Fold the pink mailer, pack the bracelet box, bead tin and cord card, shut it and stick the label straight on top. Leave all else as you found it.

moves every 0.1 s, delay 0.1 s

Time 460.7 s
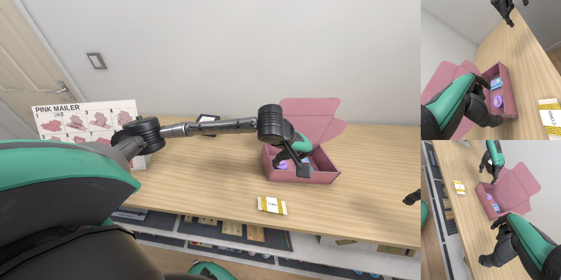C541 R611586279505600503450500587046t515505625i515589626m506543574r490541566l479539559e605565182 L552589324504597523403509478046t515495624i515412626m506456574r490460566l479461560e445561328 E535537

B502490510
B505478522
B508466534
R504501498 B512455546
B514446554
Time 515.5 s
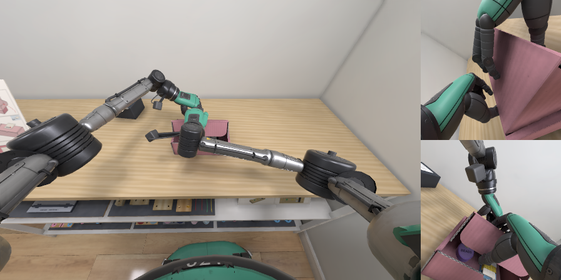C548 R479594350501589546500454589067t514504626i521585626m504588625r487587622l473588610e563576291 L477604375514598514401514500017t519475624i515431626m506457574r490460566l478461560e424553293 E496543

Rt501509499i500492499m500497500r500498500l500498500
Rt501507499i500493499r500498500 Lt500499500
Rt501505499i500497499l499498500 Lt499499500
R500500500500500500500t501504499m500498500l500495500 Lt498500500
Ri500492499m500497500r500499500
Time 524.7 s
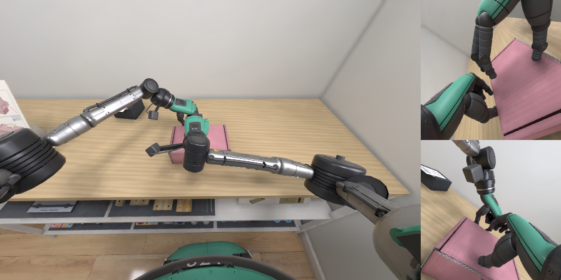C548 R479594340495589546492454588074t515502625i521591625m504592625r487592621l473590609e568577288 L475604366513598515401514491017t515475624i515431626m506457574r490460566l478461560e407555286 E496543

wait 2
Rt499505500i500495500m500494500r500494500l499496500
R500502500499500500500t499511500i500489500m500489500r500488500l499496500
Rt500503500i500498500m500499500r500494500l499499500
R499501500498500500500t501510500i500495500m500498500r500495500l499499499
R499501500497500500500t500500499m500497500l499505498
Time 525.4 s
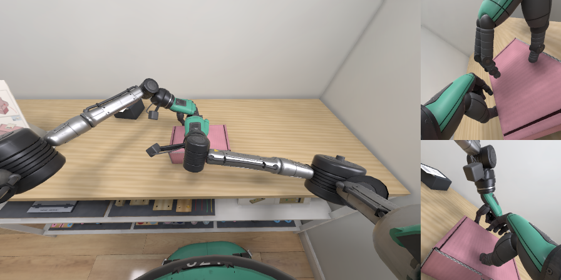C548 R479595340496589546492454588060t515509625i521584625m504584625r488583621l473583611e568577288 L475605366513598515401514491017t515475624i515431626m506457574r490460566l478461560e407555286 E496543

R500502500496500500500t500503500i500495500r500497500l499503498
R501502499495500499500i500499500m500499500l499503498
R500502499493500499500t500510500i500495500m500499500l499500498
R500503499492500499500t501518498i500492499m500497499
R500503500491500499500t501520497i500490499m500495499
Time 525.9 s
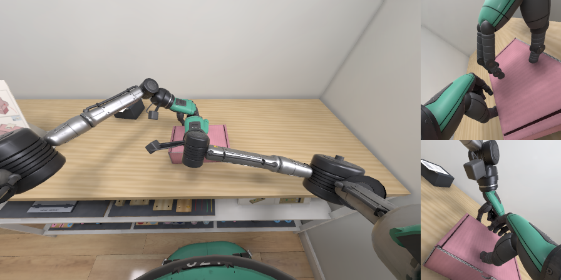C548 R479596340496592539491461592053t515514625i521580625m504583625r488581621l473583611e567577289 L475604366513598515401514491017t515475624i515431626m506457574r490460566l478461560e407555286 E496543

R500502501491500499500t500493500i500503500m500499500l500501499e497496504
R500501501492500500500
R500501501495500500500
hold
R500500499
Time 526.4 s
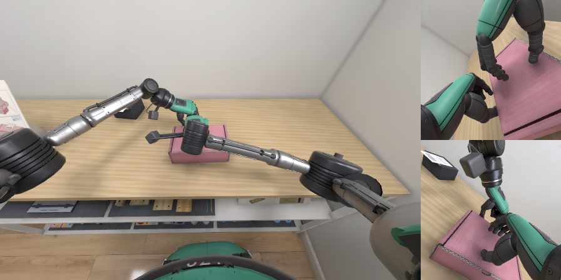C548 R479597340497596526491474596049t515516624i521579625m504580625r488581621l472583609e566576290 L475605366513598515401514491017t515475624i515431626m506457574r490460566l478461560e407555286 E496543

hold
Rt499497500
R500501498499500500500t499492500i500505500m500505500r500505500l500503500
R500502495498500500500t499484500i500511500m500510500r500510500l501506500
R499503493497500499500t500476499i500515500m500515500r500514500l501510498
R499504492497500499500t501474497i500516500m500517500r500516500l500515495
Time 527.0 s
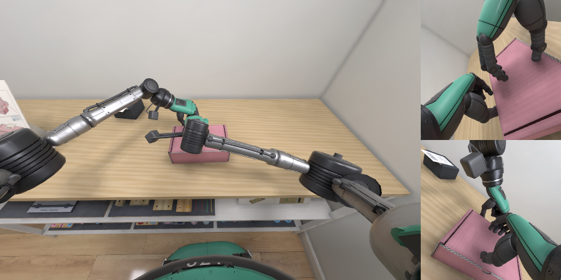C548 R479598339497597524491475597060t515510624i521585625m504585625r487585621l472586609e565577290 L475605366513598515401514491017t515475624i515431626m506457574r490460566l478461560e407555286 E496543

R499504492496500499500t501476495i500515499m500516500r500513500l499515494
R500504491495500500500t501481493m500511500r500508500
R500503491495500500500t502489495i500505499r500506500
R500503491494500499500r500504500
R500502491493500499500t499501500r500503500
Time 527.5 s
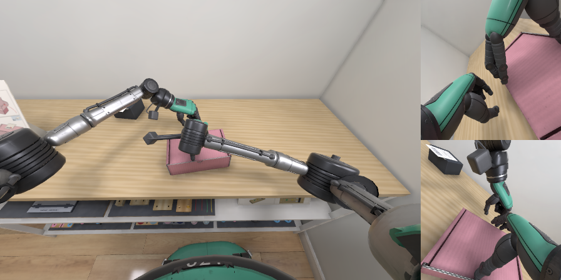C548 R479599334498599517491483598096t516478619i521605624m504606625r487604622l472603603e565578289 L475605366513598515401514491017t515475624i515431626m506457574r490460566l478461560e407555286 E496543

R501502492493500499500t501505503
R500501493493500500500t500507504
R500501496493500499500t498507503
R500502498493500499500t501506502
R500502500494500499500t501504501
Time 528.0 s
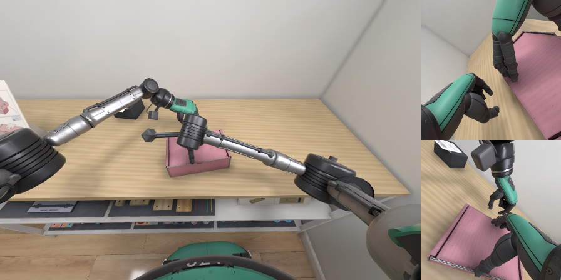C548 R479600330500600505491495599096t516485622i521605624m504606625r487607622l472603603e563578289 L475604366513598515401514491017t515475624i515431626m506457574r490460566l478461560e407555286 E496543

R500503500494500500500t501502501
R500505501494500500500t499500500
R501506501494500500500m500498501
hold
hold
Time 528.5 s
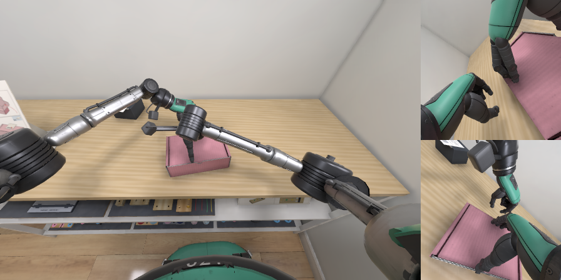C548 R479600331500600498491502600096t516488623i521605624m504608624r487607622l472603603e561578290 L474604366513598515401514491017t515475624i515431626m506457574r490460566l478461560e407556287 E496543

Rm500497502
R501507500497500499500m500496502
hold
hold
Rm500495502
hold
hold
hold
Rm501494503
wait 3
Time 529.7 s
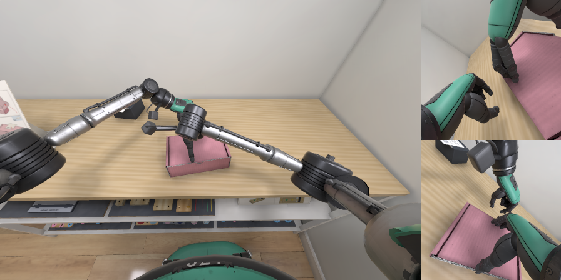C548 R479600331500600498491502600096t515488623i521605624m504607626r487607622l472603603e561578290 L475604366513598515401514491017t515475624i515431626m506457574r490460566l478461560e407556287 E496543

Rm500494502
hold
Rm500493502
hold
hold
hold
Rm500493501
hold
hold
hold
Rm500493502
hold
hold
Rm500492502
hold
hold
Rm500492503
hold
hold
hold
hold
Rm500491502
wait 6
Rm500491501
hold
hold
hold
hold
hold
R501501489500497500500
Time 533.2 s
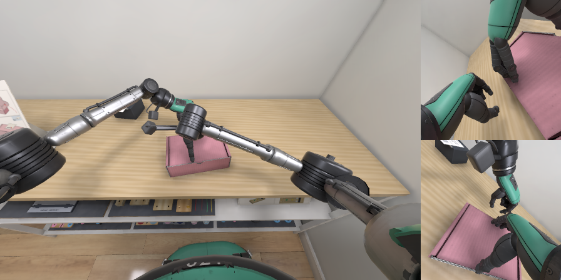C548 R479600331500600498491502600096t515488623i521605624m504607625r487607622l472603603e561578290 L475604366513598515401514491017t515475624i515431626m506457574r490460566l478461560e407556286 E496543

R501495480504495501500m500491503e511500498
R501489474507494501500
R501484475508494502500m500504500
R501483475508493501500m500507498
R502482477507494501500m500507498
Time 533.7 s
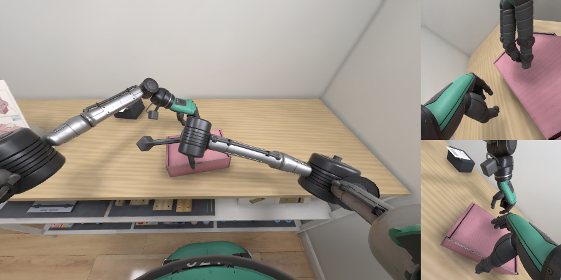C548 R479595321498600508482492598096t515488623i521605624m504601627r487607622l472603603e565578289 L475604366513598515401514491017t515475624i515431626m506457574r490460566l478461560e407555286 E496543

R502477481506496501500m500504499
R502472485504498501500
R502471484503499501500
R503476482
R502486487501500500500
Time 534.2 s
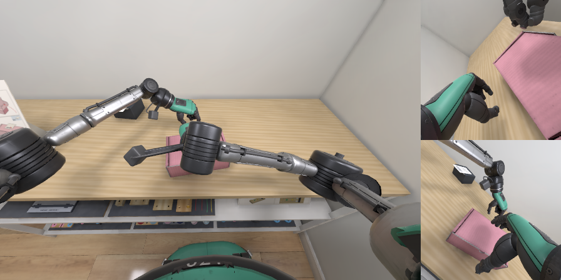C548 R480583312496599517477483596096t515488623i521605624m504606626r487607622l472603603e566576290 L475604366513598515401514491017t515475624i515431626m506457574r490460566l478461560e407555286 E496543

R501494495
hold
R500500500
hold
hold
hold
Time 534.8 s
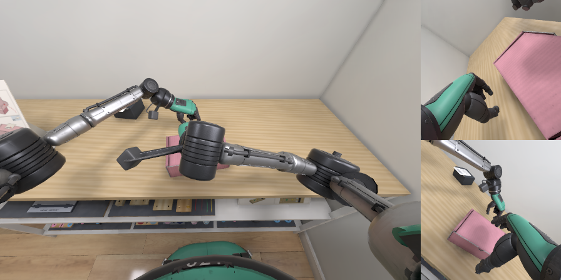C548 R481581310496598517477483596096t515488623i521605624m504606626r487607622l472603603e564576291 L475604366513598515401514491017t515475624i515431626m506457574r490460566l478461560e407555286 E496543

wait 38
R498508509 L497499493500498500500
R497516518e508500499 L494499486501495500500
R496522523e510500498 L492499481501494500500
R496522523 L493499481500494500500
R496521523 L493498482500494500500
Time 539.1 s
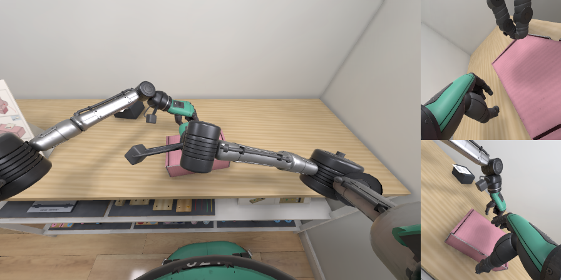C548 R480586315496599517477483596096t515488623i521605624m504606626r487607622l472603603e566575290 L473604361512598516402514486017t515475624i515431626m506457574r490460566l478461560e400556282 E496543

R497521522500499500500 L494500483499494500500
R497517520 L495501485500496500500
R497513518 L497502488500497500500
R497508516 L498501493e493496495
R497505513
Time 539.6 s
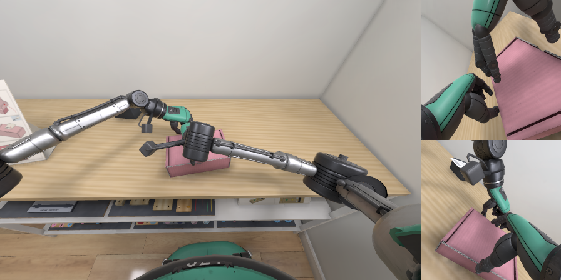C548 R478595326496599516477483596096t515488623i521605624m504606626r487607622l472603603e568577289 L470604353510598517404514478017t515475624i515431626m506457574r490460566l478461560e392555276 E496543

R498501512502500501500
R499500511
hold
R500499504m500504499
Rm499505498 L502500497501501500500i500501500
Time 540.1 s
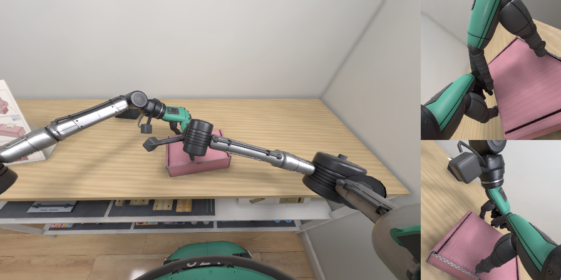C548 R477596331495598519476481595096t515488623i521605624m504603627r487607622l472603603e568577289 L469604354510598516404514476017t515475624i515431626m506457574r490460566l478461560e392554276 E496543

Rm499506498
hold
Rm500507498
Rm500507497
Rm500508497 Li501500499
hold
Rt500504501i500499500m500504498r500499500l500499501
R502498497500501500500t500510502i500493501m500495500r500493500l500495503
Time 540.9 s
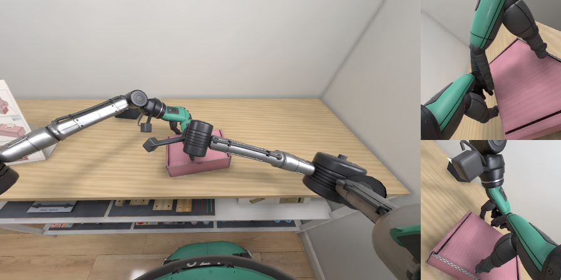C548 R476597331495598519477480595096t515488623i521605624m504605625r487607622l472603603e568577289 L469604354511598515404514476016t515475624i516432625m506457574r490460566l478461560e392554276 E496543

R503497489502501500500i500488501m500489500r500488500l500491504
R504496482503500500500t500507500m500489500r500488500 Li499500501
R504496478503499501500t500504500m500495500r500495500l500499501
R505497479504500501500t499503500i500501499m500497500r500497500l500499501e507501497
R504498480504500501500t500503501
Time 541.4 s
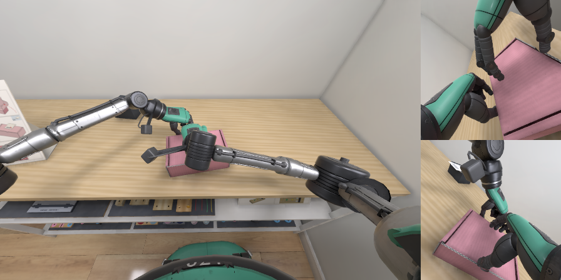C548 R478595325494597524477476594078t516499624i521592626m504594625r487594622l472596607e569578288 L470604353510598517404514477017t515475624i515431626m506457574r490460566l478461560e391554276 E496543

R503498485505500501500t499500500m500499500r500499500l500501500
R502499491506500501500t500503500i500499500r500499500l500499500
R501500499507500501500t500510500i500495500m500497500
R499501505508500502500t501518500i500491501m500495500
R498500510508500502500t500498500i500501500m499500500
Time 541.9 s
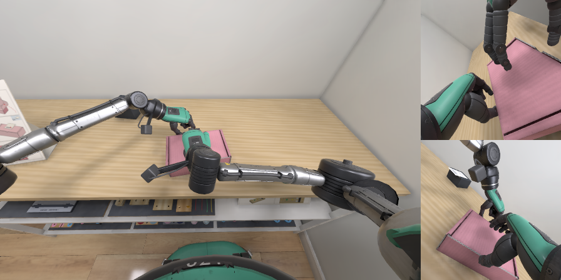C548 R479594320492594534478465591069t515507625i521590626m504591625r487593622l473591609e572578286 L470604353510598517404514477017t515475624i515431626m506457574r490460566l478461560e391554276 E496543

R498500512507500502500m500502500
R497499513507500502500i500505499
R497499514506500501500m500501500
R498498510504500501500
hold
